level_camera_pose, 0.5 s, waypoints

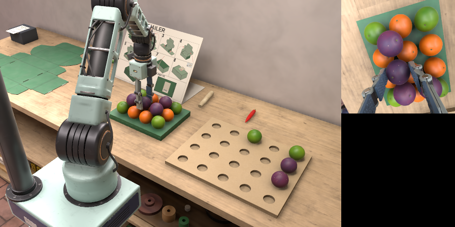R -100 748 1186, -1 100 -1, 57 1 82, 50. Base. Camera 842, 0 56 83, 100 0 0
R475687547499600499557501582050 B500500500

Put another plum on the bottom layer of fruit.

R475688546500600499557501582062
